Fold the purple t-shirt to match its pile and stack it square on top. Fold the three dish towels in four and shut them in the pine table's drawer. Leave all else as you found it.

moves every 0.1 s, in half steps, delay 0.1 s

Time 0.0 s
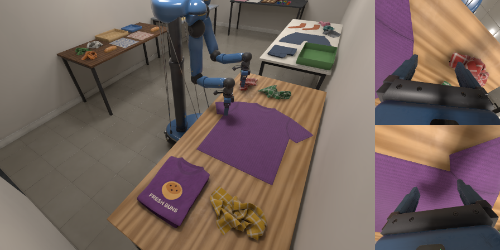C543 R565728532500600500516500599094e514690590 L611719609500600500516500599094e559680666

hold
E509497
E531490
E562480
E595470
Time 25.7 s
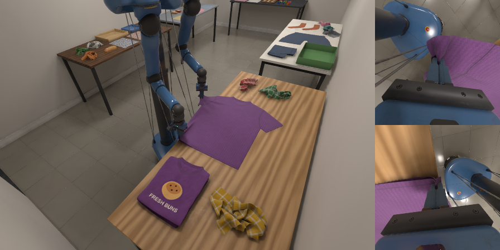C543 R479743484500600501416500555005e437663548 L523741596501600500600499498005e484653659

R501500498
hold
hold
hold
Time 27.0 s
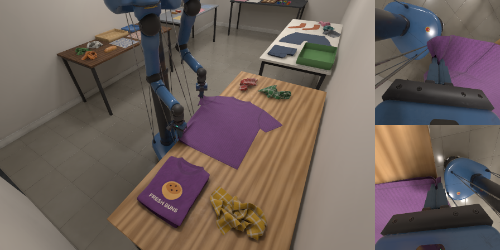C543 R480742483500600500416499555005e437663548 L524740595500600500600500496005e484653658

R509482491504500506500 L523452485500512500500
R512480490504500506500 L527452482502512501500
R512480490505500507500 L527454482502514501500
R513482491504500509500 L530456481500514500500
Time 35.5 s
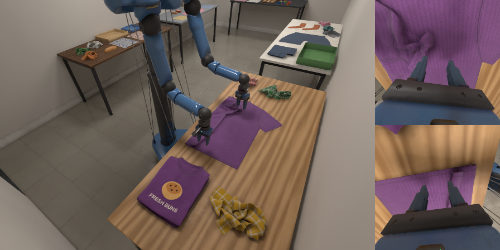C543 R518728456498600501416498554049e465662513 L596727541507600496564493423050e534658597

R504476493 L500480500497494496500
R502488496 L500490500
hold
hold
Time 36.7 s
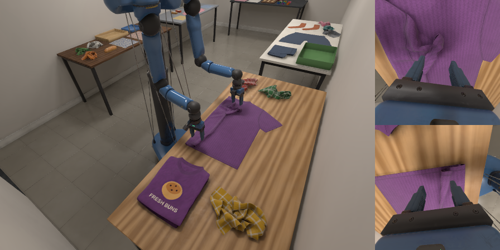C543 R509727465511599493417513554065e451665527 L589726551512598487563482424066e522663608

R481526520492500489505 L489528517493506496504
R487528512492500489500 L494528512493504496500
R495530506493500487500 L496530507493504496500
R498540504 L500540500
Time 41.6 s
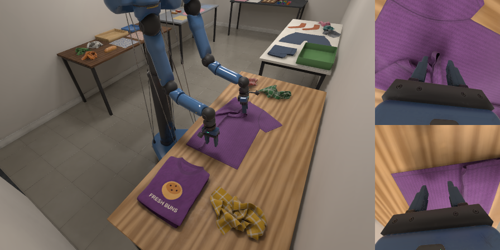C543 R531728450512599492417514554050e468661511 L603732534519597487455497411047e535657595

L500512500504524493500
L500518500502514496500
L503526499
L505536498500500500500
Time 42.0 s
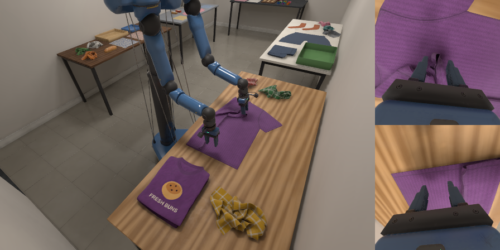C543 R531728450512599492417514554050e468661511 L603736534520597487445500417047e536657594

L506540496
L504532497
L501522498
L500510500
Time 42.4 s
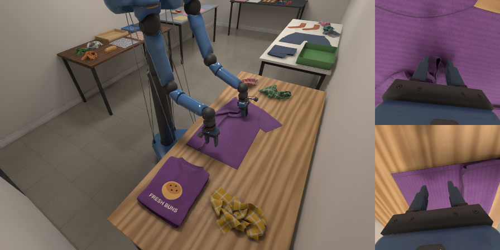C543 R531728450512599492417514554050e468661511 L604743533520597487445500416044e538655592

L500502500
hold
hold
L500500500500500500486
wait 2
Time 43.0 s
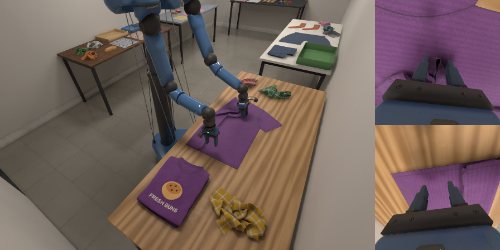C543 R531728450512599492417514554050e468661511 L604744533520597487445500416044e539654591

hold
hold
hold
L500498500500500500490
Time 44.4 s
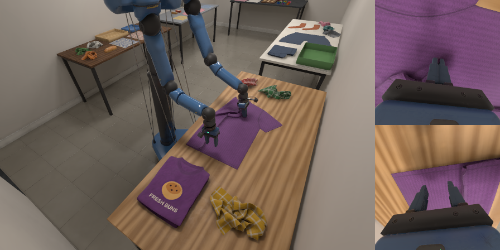C543 R531728450512599492417514554050e468661511 L604744533520597487445500416005e539654591

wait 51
L496482504501494503500
L493462510500488504500
L487448518501482507500
L483438525500476509500
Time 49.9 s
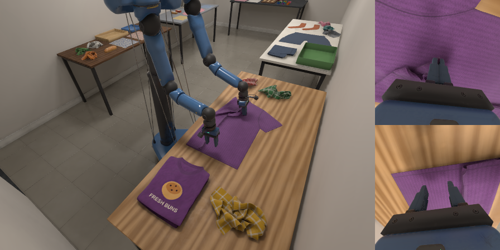C543 R531728450512599492417514554050e468661511 L603739535519598488451499413005e537656593

L479436528500474509500
L476440530500474509500
L474442534499474506500
L470442537497474505500
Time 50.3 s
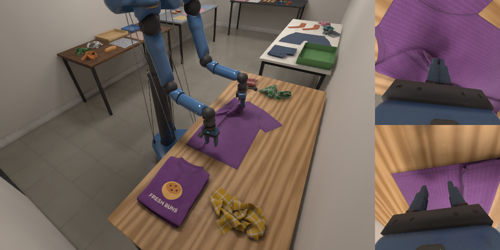C543 R531728450512599492417514554050e468661511 L597723542514599491471496404005e529660601

L464444540497474505500
L460446543499474506500
L460454545499474506500
L459460546498472504500
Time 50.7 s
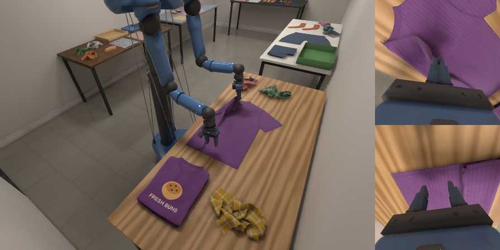C543 R531728450512599492417514554050e468661511 L589711551512599492491493401005e522663608

L457470545498472504495
L455478545496472503500
L454482546495470502500
L451484549495470502500
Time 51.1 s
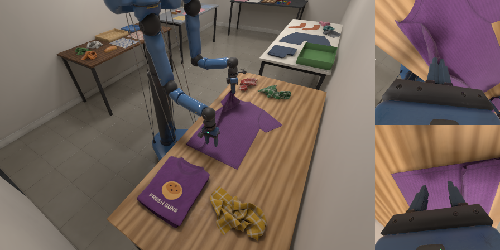C543 R531728450512599492417514554050e468661511 L580706560513599492510490401005e515665614

L449486548496470503500
L449488548496470503500
L446490549495470502500
L445492546496468500500
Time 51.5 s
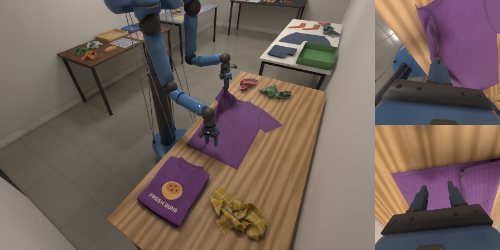C543 R531728450512599492417514554050e468661511 L569703571513599491533487407003e503665624

L444496544496468500500
L444500539493470501500
L444504539491472500500
L444506539491472500500
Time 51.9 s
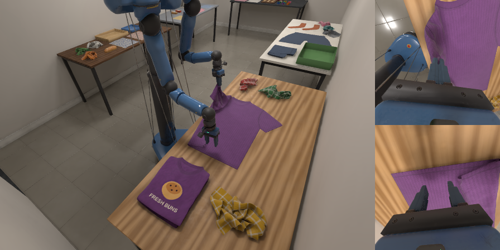C543 R531728450512599492417514554050e468661511 L556702580516598489554483418003e489662636

L444510539491470500500
L444512539492470498500
L444516539492470498500
L446518536491470500500
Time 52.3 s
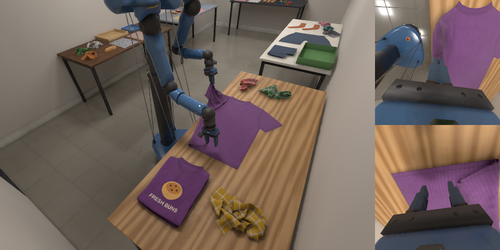C543 R531728450512599492417514554050e468661511 L544705589519597487571477434003e476654650

L456516529493478501500
L471510521496486500500
L487506509498492499500
L497502501
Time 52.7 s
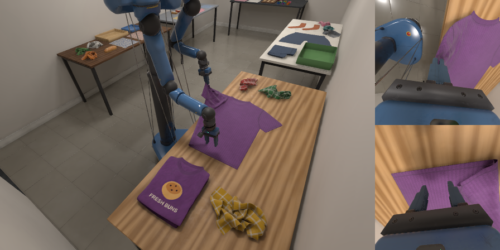C543 R531728450512599492417514554050e468661511 L535708595522597486581474447003e470645664

hold
hold
hold
hold
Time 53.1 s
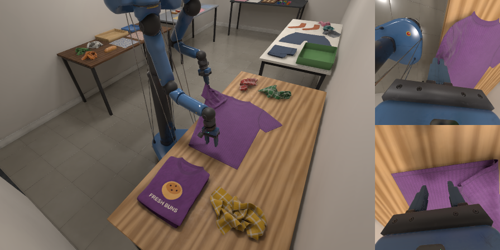C543 R531728450512599492417514554050e468661511 L535708595522597486581474447003e470645664

hold
hold
hold
hold
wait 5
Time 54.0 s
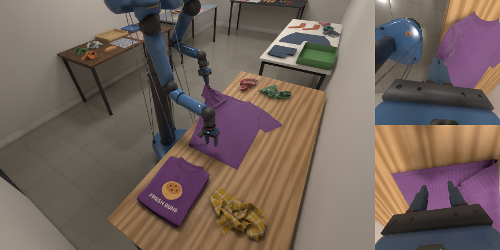C543 R531728450512599492417514554050e468661511 L535708595522597486581474447003e470645664

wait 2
L510502494501502503500
L521504486504506504500
L534506477505508507500
L541508472507510508500
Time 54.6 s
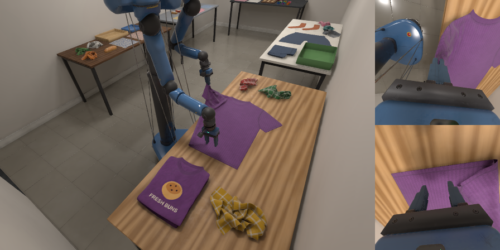C543 R531728450512599492417514554050e468661511 L538709593519597487579477444003e471648659

L544510471509512509500
L544510471509514509500
L546510472507512508500
L545512473507512508500
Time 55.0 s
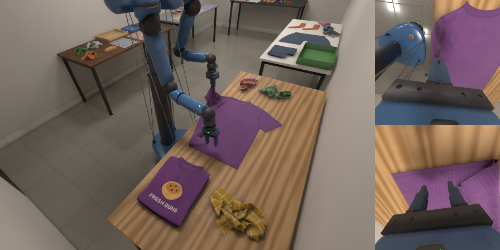C543 R531728450512599492417514554050e468661511 L548711586511599492575486435003e480657645

L543512472505512507500
L542512470505512507500
L544514471505512507500
L544514471506512505500
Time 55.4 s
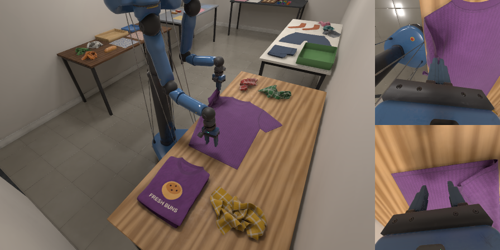C543 R531728450512599492417514554050e468661511 L558714580505600496569493428003e492663633

L543514472506512505500
L543516472505512507500
L543516472506510505500
L543516472505508503500
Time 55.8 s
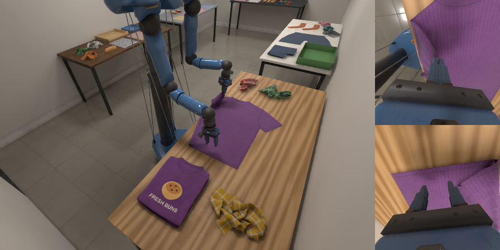C543 R531728450512599492417514554050e468661511 L569718573499600501562501421003e507665621

L544518471504510502500
L544518471504510502500
L543518472504510502500
L543520472504510502500
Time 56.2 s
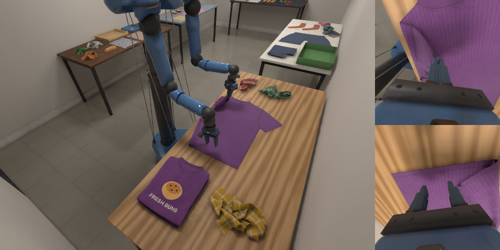C543 R531728450512599492417514554050e468661511 L578722567498600504557504418003e515665615

L543520472504508502500
L541520472502508501500
L541522472500508500500
L543524472500506500500
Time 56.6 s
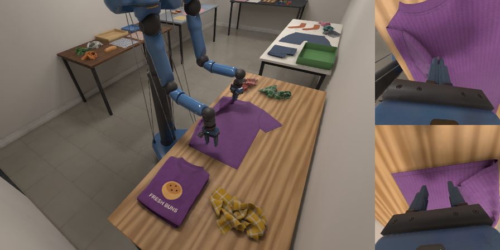C543 R531728450512599492417514554050e468661511 L588727561496600506551507414003e525662607

L542526474500506500500
L540526473500506500500
L540528473498506499500
L539530475
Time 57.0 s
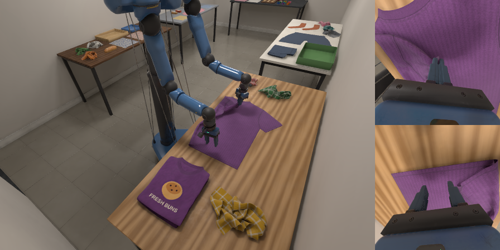C543 R531728450512599492417514554050e468661511 L597733555496600506547507412003e536658599

L537532476495504497500
L537534476491504495500
L527528482491502495500
L517518488494502495500
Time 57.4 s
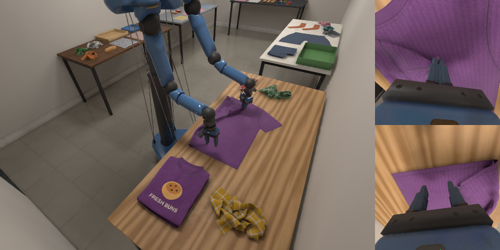C543 R531728450512599492417514554050e468661511 L605741549498600502544503410003e546652592

L507510495
hold
hold
L500498500
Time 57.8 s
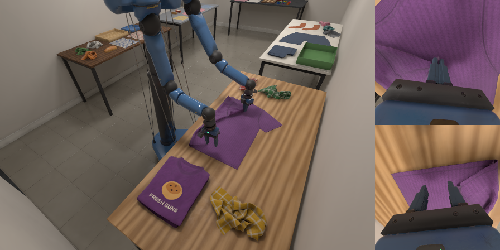C543 R531728450512599492417514554050e468661511 L607743548500600500544500410003e548650591

hold
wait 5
R497500501499498502500 L500500500
R492500512499494502500
R485502526501488503496
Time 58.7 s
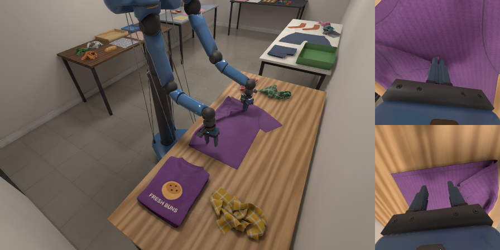C543 R531728450511599492417514553050e467661512 L607743548500600500544500410003e548650591

R477506537504482506500
R472510546503478508493
R472514546503476508500
R475518541504476509500
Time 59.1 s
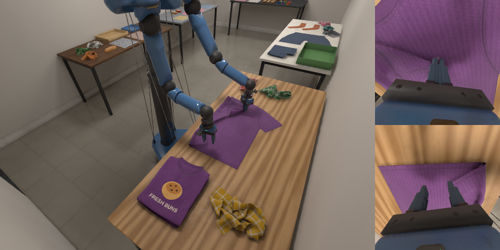C543 R526730459508600495409509541044e463663517 L607743548500600500544500410003e548650591

R476522535504478509497
R478524531503478508495
R479526528503476508500
R484528523502478505500
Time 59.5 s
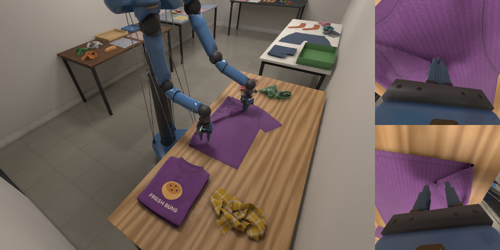C543 R521734466502600498404503526038e460664520 L607743548500600500544500410003e548650591

R486536520501480503500
R487540518502480501500
R490534511500484500500
R495524506500490500500
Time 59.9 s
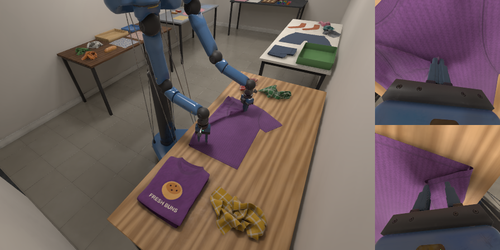C543 R517743471500600500400500508038e459664522 L607743548500600500544500410003e548650591

R498512504
hold
R500500500
hold
hold
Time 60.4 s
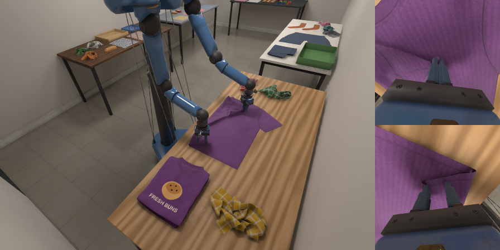C543 R517745471500600500400500505038e459664522 L607743548500600500544500410003e548650591

R500500500
R500504500
R500506500
R500504500
R500504500
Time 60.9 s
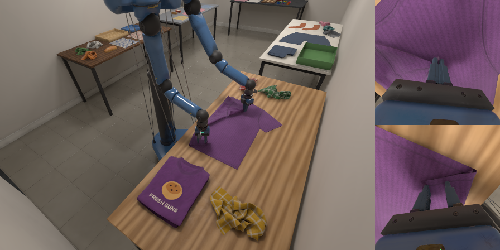C543 R517746471500600500400500505038e459664521 L607743548500600500544500410003e548650591

R500504500
R498504499
R498504499500500500493
R500504500
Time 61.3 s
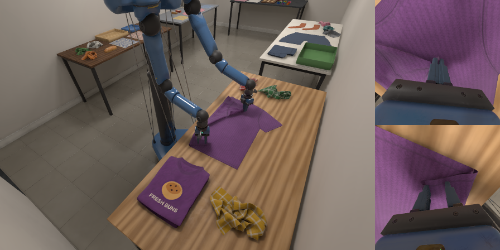C543 R517747471500600500400500505038e459664521 L607743548500600500544500410003e548650591

R500504500
R500504500500500500504
hold
hold
R498504499500500500495
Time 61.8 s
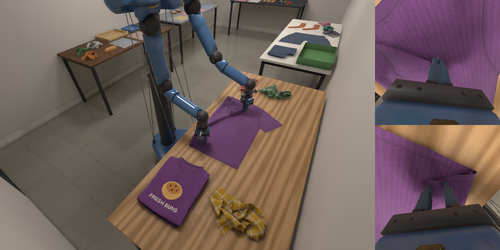C543 R517747471500600500400500505032e459664521 L607743548500600500544500410003e548650591

hold
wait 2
R497506501
hold
R497504501500500500494
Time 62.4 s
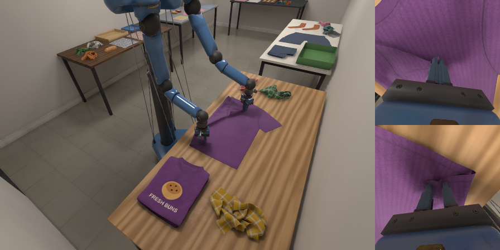C543 R517748471500600500400500505026e459664521 L607743548500600500544500410003e548650591

hold
R499504502502500501494
R499506502
R497506501499500502494
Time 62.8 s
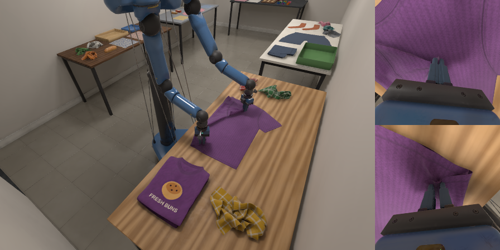C543 R517747471500600500400500505016e459664521 L607743548500600500544500410003e548650591

R497504501
R497504501502500501497
hold
hold
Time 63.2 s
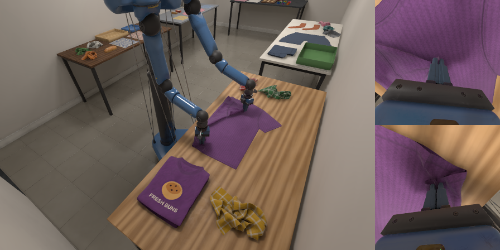C543 R517748471500600500400500505007e459664521 L607743548500600500544500410003e548650591

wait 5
R497506501
hold
hold
hold
R497504501
hold
hold
R497506501
hold
hold
hold
hold
R497504501
hold
hold
R499506502
hold
R497504501
R497504501500500500500
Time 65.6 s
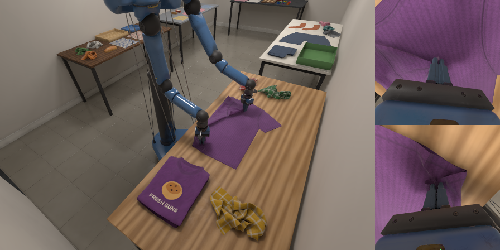C543 R517748471500600500400500505007e459664521 L607743548500600500544500410003e548650591

hold
R497506501
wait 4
R497504501
hold
hold
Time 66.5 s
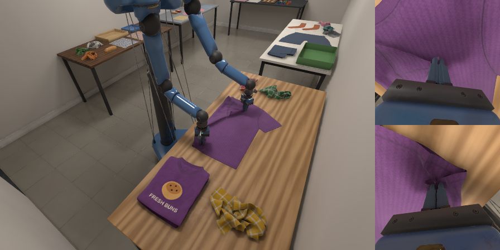C543 R517748471500600500400500505007e459664521 L607743548500600500544500410003e548650591

hold
R499506502
hold
R497504501
hold
hold
R497506501
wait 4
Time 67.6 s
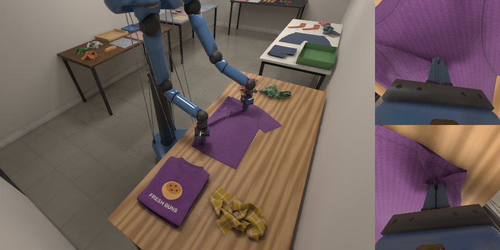C543 R517748471500600500400500505007e459664521 L607743548500600500544500410003e548650591

hold
hold
R497504501
hold
hold
R499506502
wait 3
R497504501
hold
hold
R498494499500504500500
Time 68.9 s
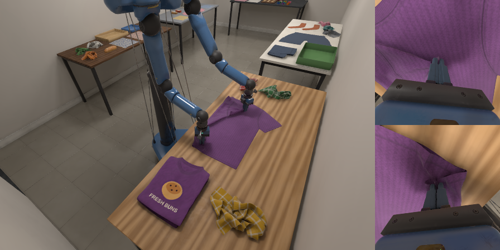C543 R517748471500600500400500505007e459664521 L607743548500600500544500410003e548650591

R494488499502506501500
R491484495502510501500
R490482493500514500500
R487486491500518500500
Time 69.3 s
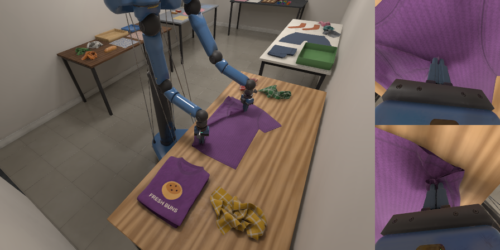C543 R516745471500600500401500511007e458664522 L607743548500600500544500410003e548650591

R486492488500520500500
R487496487499520502500
R485498486499520502500
R485498486500522500500
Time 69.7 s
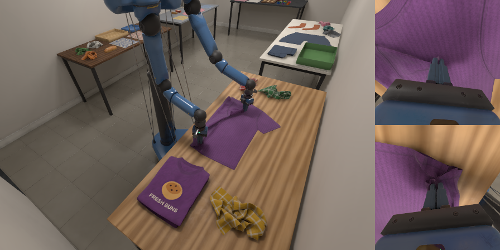C543 R513743468500600500403500526007e457664522 L607743548500600500544500410003e548650591

R485498486500522500500
R485500486500520500500
R485502486500520500500
R485506486500522500500
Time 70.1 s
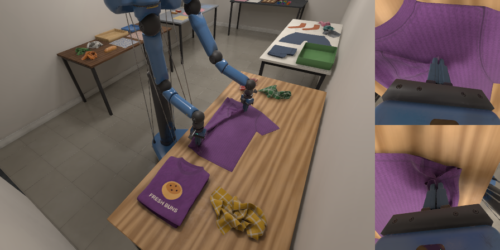C543 R510743465500600500409500541007e457664521 L607743548500600500544500410003e548650591

R487510487499520502500
R491510491499516502500
R494506495500512500500
R496504496
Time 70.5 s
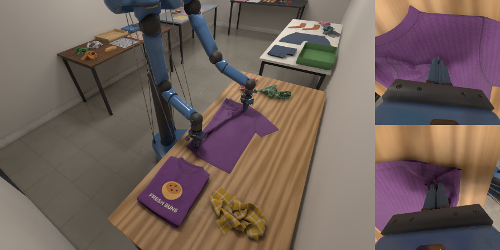C543 R507745462499600500415499553007e457664520 L607743548500600500544500410003e548650591

hold
hold
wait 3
R497498501
hold
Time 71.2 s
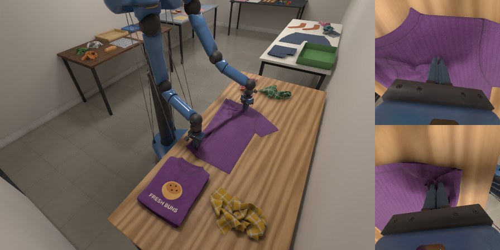C543 R507745462500600500416499555007e457664520 L607743548500600500544500410003e548650591

R498500499
hold
hold
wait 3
R497494501 L495496497
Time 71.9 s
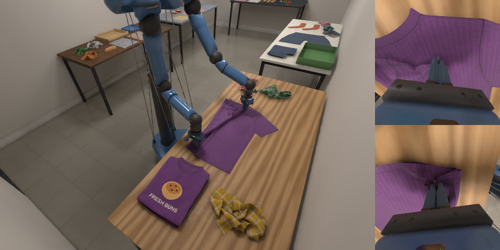C543 R506745462500600500416499555007e457664520 L607743548500600500544500410003e548650591

R497488501 L489490495
R496484503 L481486493500498500500
R494480504 L478484491
R494478504 L478484491500498500500
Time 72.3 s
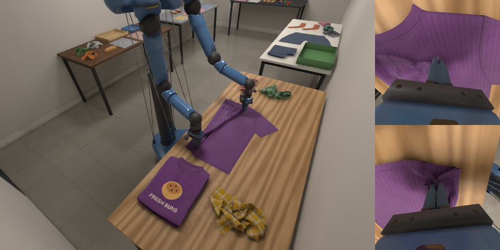C543 R506742462500600500416499555007e456664521 L604740547500600500545500411003e545652592

R496478503 L479484489499496502500
R496478503 L479484489
R496478503 L479484489500498500500
R495478502 L479484489
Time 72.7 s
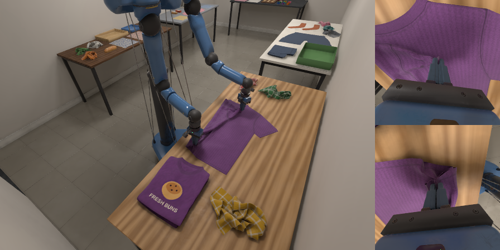C543 R505738463500600500416500555007e455665523 L599737545499600500547500412003e541654593

R495480502 L478484491500498500500
R496484503 L484486492
R496488503 L488492494500498500500
L493496496
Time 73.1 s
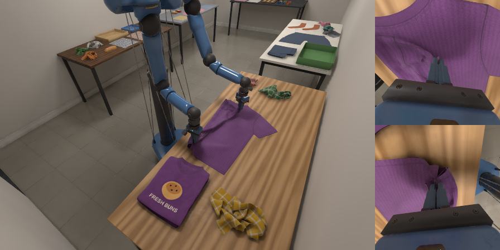C543 R504734463500600500416500555007e454665524 L595734542500600500548500412003e537656594

R500498500
hold
hold
hold
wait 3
